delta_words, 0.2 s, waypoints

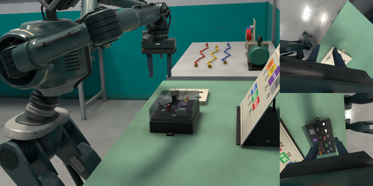R 53 290 1270, 0 100 0, -97 0 25, 52. L 56 316 1768, 0 100 0, 100 0 9, 44. Base. Camera 486, -2 27 96, 100 6 0

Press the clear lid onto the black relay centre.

done
